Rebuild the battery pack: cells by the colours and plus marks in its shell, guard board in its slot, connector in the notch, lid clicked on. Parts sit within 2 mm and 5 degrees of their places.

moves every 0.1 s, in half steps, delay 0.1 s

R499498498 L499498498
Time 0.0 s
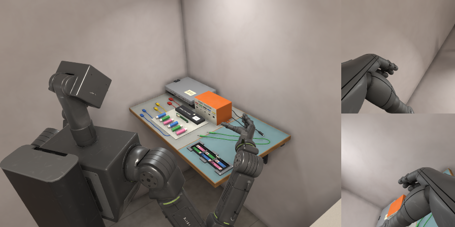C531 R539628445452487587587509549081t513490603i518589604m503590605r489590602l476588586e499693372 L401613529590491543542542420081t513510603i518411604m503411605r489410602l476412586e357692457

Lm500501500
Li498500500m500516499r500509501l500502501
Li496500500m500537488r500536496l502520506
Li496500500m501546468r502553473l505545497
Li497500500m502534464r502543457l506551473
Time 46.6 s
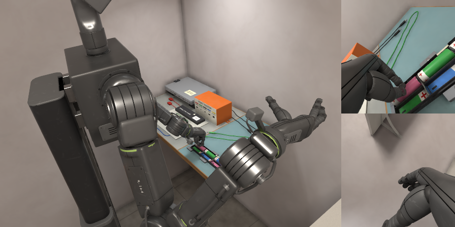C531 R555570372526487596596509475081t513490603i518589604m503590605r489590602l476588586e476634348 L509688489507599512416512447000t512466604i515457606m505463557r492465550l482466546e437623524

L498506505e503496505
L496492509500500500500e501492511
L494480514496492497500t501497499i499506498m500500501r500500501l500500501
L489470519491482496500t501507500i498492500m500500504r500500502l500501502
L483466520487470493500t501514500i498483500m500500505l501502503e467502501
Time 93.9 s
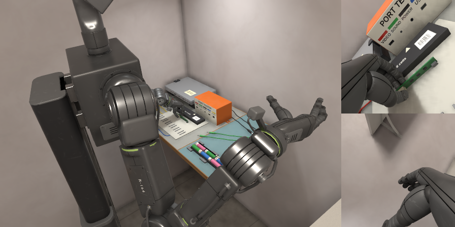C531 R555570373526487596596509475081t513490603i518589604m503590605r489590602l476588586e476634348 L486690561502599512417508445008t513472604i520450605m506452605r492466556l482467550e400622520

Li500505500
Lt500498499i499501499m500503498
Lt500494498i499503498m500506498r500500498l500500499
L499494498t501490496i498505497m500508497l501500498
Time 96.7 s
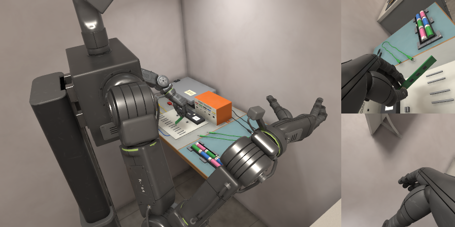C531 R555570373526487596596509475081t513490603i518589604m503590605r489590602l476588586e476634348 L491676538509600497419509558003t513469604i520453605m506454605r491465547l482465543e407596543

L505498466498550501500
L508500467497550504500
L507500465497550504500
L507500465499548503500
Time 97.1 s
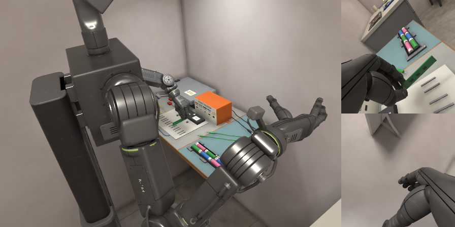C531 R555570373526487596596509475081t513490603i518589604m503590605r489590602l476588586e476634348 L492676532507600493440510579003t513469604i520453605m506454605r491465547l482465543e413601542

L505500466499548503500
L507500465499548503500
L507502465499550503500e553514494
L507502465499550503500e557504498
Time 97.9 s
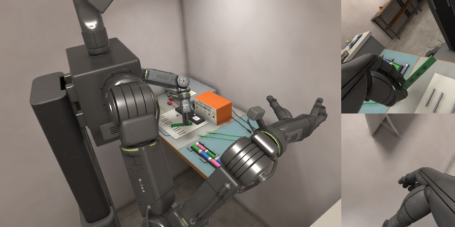C531 R555570373526487596596509475081t513490603i518589604m503590605r489590602l476588586e476634348 L494676520499599490492510599003t513469604i520453605m506454605r491465547l482465543e430605540

L505504466501548502500e566486498
L505504466501548502500e567484495
L505504466502548504500e570484492
L507506465502550504500e572484488
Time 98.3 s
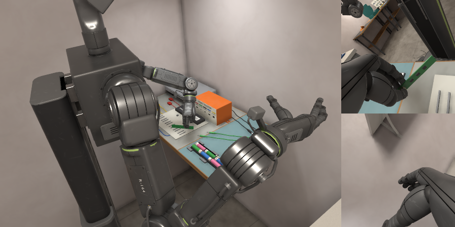C531 R555570373526487596596509475081t513490603i518589604m503590605r489590602l476588586e476634348 L495677515495599491521510597003t513469604i520453605m506454605r491465547l482465543e440603540

L507506465502550504500e575480485
L506508468501546502500e568480484
L504508469501538502500e563484482
L503508474501526502500t500490497i499506498m499505498r500499500e546490484
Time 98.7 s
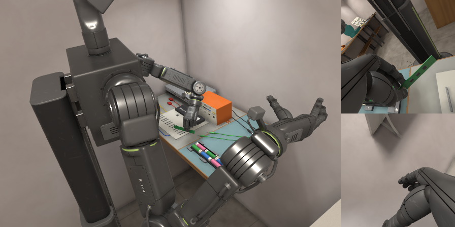C531 R555570373526487596596509475081t513490603i518589604m503590605r489590602l476588586e476634348 L497679509491599494548510587003t513469604i520453605m506454605r491465547l482465543e452600538

hold
L501502493500506500500
hold
hold
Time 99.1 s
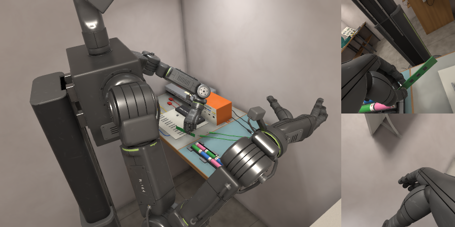C531 R555570373526487596596509475081t513490603i518589604m503590605r489590602l476588586e476634348 L497680506489599495557510581003t513470604i520454605m505454605r491464547l482465543e458598536

hold
B500500499
B500500491
B500500476
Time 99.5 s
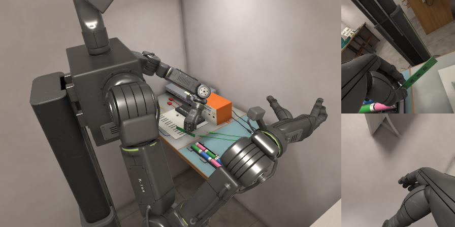C531 R555570373527487596596509475081t513490603i518589604m503590605r489590602l476588586e476634348 L498680506489599495558510581003t512470604i520454605m505454605r491464547l482465543e458598536

B500500459
B500500444
B500500434
B500500429
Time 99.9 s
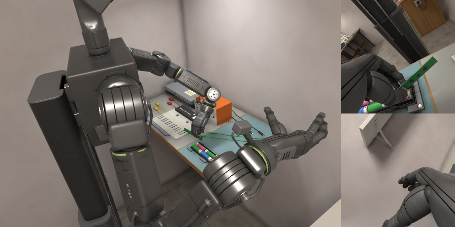C531 R548570357538487591592509463081t513490603i518589604m503590605r489590602l476588586e468634344 L508680497489599496568510573003t512470604i520454605m505454605r491464547l482465543e470598532

B500500430
B500500436
B500500446
B500500460
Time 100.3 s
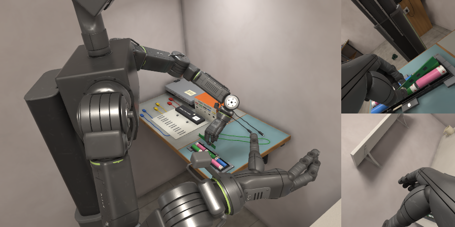C531 R534570335555487582583509446081t513490603i518589604m503590605r489590602l476588586e452634337 L521680480488599499580510559003t512470604i520454605m505454605r491464547l482465543e491598522

B500500478
hold
hold
hold
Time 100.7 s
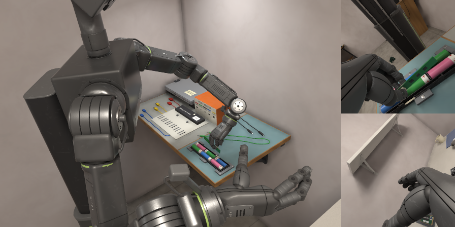C531 R529570329560487579580509441081t513490603i518589604m503590605r489590602l476588586e446634336 L525680475488599499584510554003t512470604i520454605m505454605r491464547l482465543e499598517

hold
hold
L496512504494500505500e512500487
L495524507488500513500e520502472
L496530509e524502468
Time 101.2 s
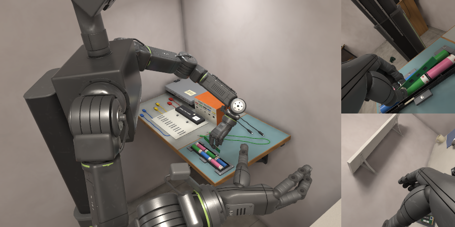C531 R529570330560487579580509441081t513490603i518589604m503590605r489590602l476588586e446634336 L524680475488599499583511554003t512470604i520454605m505454605r491464547l482465543e499598517

L498528505494500505500e518504473
L499524503e512504480
L498520501e509506482
L497514499e508504485
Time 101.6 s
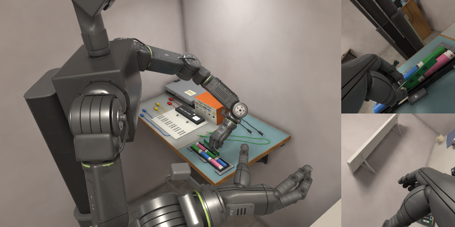C531 R529570330560487579580509441081t513490603i518589604m503590605r489590602l476588586e446634336 L524685476483598494583518553003t512470604i520454605m505454605r491464547l482465543e502599512

L497512499e509500487
L496506497e509498491
L495502498e509496496
L496498497
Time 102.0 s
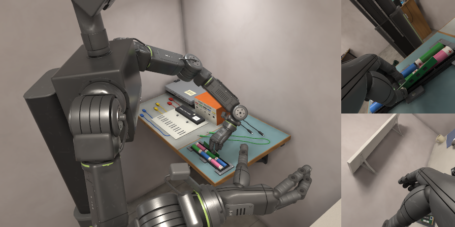C531 R529570330560487579580509441081t513490603i518589604m503590605r489590602l476588586e446634336 L524688476483598494583518553003t512470604i520454605m505454605r491464547l482465543e503599510

L497500495
L503500492
L504500491
L506498490
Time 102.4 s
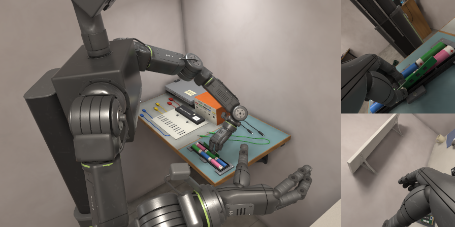C531 R529570330560487579580509441081t513490603i518589604m503590605r489590602l476588586e446634336 L524688475483598494583518553003t512470604i520454605m505454605r491464547l482465543e504598510

L506498490497498499500
L505500493496498497500
L504500494494498496500
L501500497493500495500
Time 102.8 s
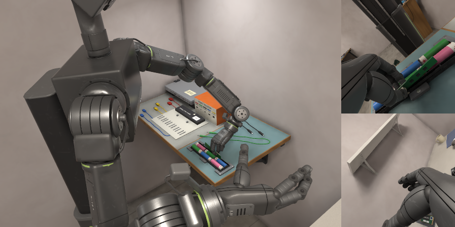C531 R529570330560487579580509441081t513490603i518589604m503590605r489590602l476588586e446634336 L525688473483598493582518554003t512470604i520454605m505454605r491464547l482465543e505599509

L498500501490500494500
L497500504490500494500
L496500504490500494500
L496500504490500494500
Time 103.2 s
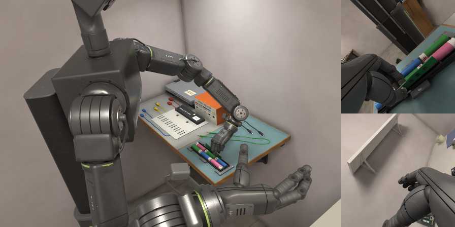C531 R529570330560487579580509441081t513490603i518589604m503590605r489590602l476588586e446634336 L525688473486598488583518553003t512470604i520454605m505454606r491464547l482465543e504599510

L497500504490500494500
L496500502490500494500i498506497
L496500502493498495500t501492498i499505498m500504498
L496500502t500497499i500501499m500501499
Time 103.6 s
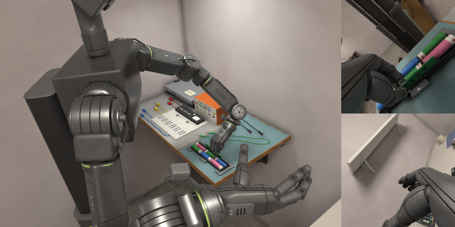C531 R529570330560487579580509441081t513490603i518589604m503590605r489590602l476588586e446634336 L525688473490598483584518552003t512470604i520454605m505454606r491464547l482465543e502599512

L499498503t500501500i501499500m500499500
Li500498500m500499500
L501496502i500499500
L501496502t500501500i500499500m500499500
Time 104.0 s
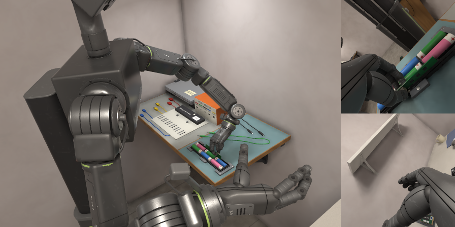C531 R529570330560487579580509441081t513490603i518589604m503590605r489590602l476588586e446634336 L525688473491598481583518552007t512472604i520452605m505452606r491464547l482465543e501599513

L501494502t500503500i500497500m500497500
Lt500503500m500497500
Lt500502500i500496500m500496500r500500502l500500502
Lr500501503l500501502
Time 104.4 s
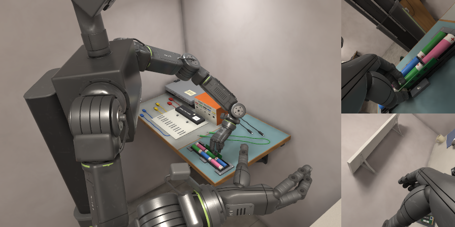C531 R529570330560487579580509441081t513490603i518589604m503590605r489590602l476588586e446634336 L526688474491598481583518552011t512474604i520450605m505450606r491464547l482465543e501599514

Lr500503504l501502505
Lr500501505l500501502
Ll500500501
Lr500499503l500500501
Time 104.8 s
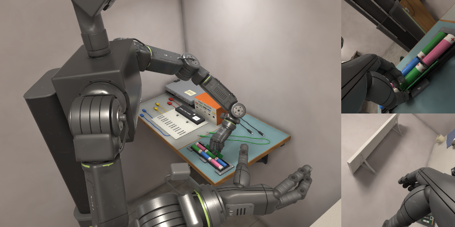C531 R529570330560487579580509441081t513490603i518589604m503590605r489590602l476588586e446634336 L526688474491598481583518552015t512474604i520447605m505447606r491466552l482467547e501599514

Lr500500502
L496500500
Ll501500501
L495500498l501500501
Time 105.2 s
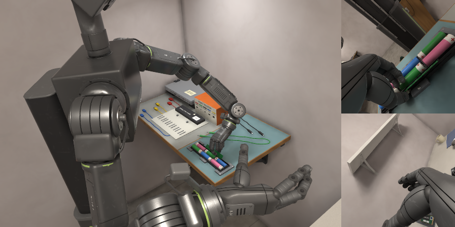C531 R529570330560487579580509441081t513490603i518589604m503590605r489590602l476588586e446634336 L526688474491598481583518552015t512475604i520447605m505447606r491466555l482467548e501599514

Ll500500501
L495500498l500500502
hold
L496502500t501499500
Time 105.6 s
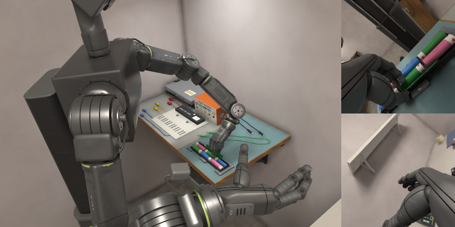C531 R529570330560487579580509441081t513490603i518589604m503590605r489590602l476588586e446634336 L525688473491598481583518552015t512475604i520447605m505447606r491466555l482467549e501599514

hold
L497500499
hold
hold
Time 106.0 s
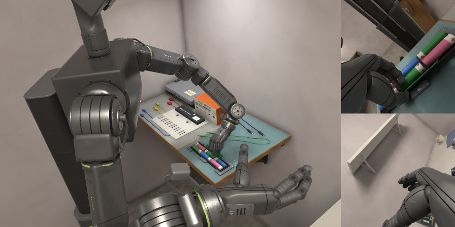C531 R529570330560487579580509441081t513490603i518589604m503590605r489590602l476588586e446634336 L525688473491598481583518552016t512475604i520447605m505447606r491466555l482467550e501599514

Lt501498500
hold
L498500501498500501500
L498500501497500504500
L498500501496500504500
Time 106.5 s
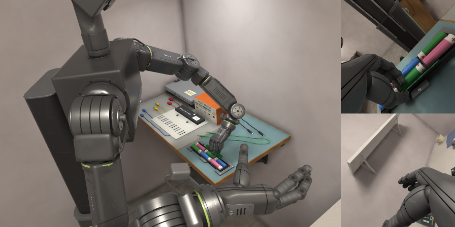C531 R529570330560487579580509441081t513490603i518589604m503590605r489590602l476588586e446634336 L525688473491598481583518552015t513475605i520447605m505447606r491466555l482467550e501599514

L496500500496500506500
hold
L496502500498500505500t501498500
L498500501497500504500
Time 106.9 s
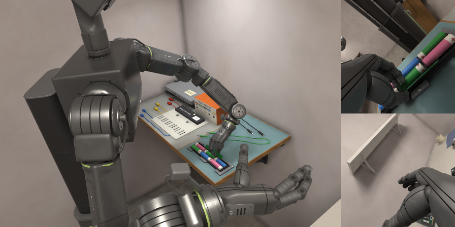C531 R529570330560487579580509441081t513490603i518589604m503590605r489590602l476588586e446634336 L525688473488597479583521552015t513475605i520447605m505447606r491466555l482467550e501600513

L498502501496500504500
L496500500497500504500t501496499
L496500500
hold
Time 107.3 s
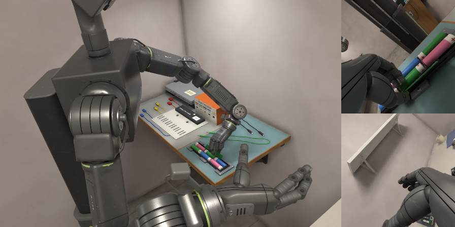C531 R529570330560487579580509441081t513490603i518589604m503590605r489590602l476588586e446634336 L525688473486596477582524552016t513476605i520447605m505447606r491466555l482467550e501601511

hold
hold
Lt501496499
L496498500
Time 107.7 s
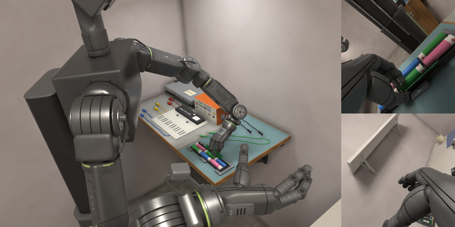C531 R529570330560487579580509441081t513490603i518589604m503590605r489590602l476588586e446634336 L525688473486596477582525552015t512475605i520447605m505447606r491466555l482467550e501601511

L493498499
L493496499
L493496499t502496499
L495496498
